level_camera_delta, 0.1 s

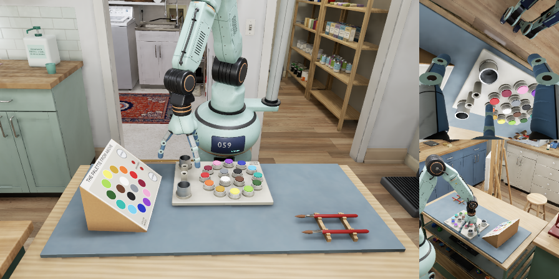R -69 511 891, 5 100 0, 100 -5 5, 142, tips 0 -82 147, 71 41 146, -71 41 146. Base. Camera 591, 1 45 89, 100 -3 0

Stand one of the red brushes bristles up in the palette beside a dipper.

R512492493500495500480t500513500i489494500m511494500 B500500500
